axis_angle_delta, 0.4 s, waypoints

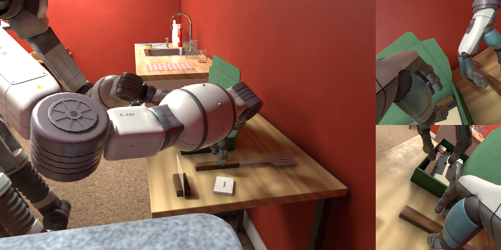R 695 -150 53, 0 2 -100, 2 100 2, 47, tips 22 24 153, 30 92 155, 6 92 154. L 625 -9 119, 50 1 -86, -86 2 -50, 35, tips 22 -30 153, 30 -85 154, 5 -85 155. Base. Camera 457 -944 502, 15 91 -38, 99 -17 -1

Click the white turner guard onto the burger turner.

right position: -0.3 0.1 -3.6; gripper: 4.7; thumb: 0.0 0.0 0.0; index: 0.0 0.0 0.0; middle: 0.0 0.0 0.0
left position: 0.0 0.0 0.0; gripper: 3.5; thumb: 0.0 0.0 0.0; index: 0.0 0.0 0.0; middle: 0.0 0.0 0.0
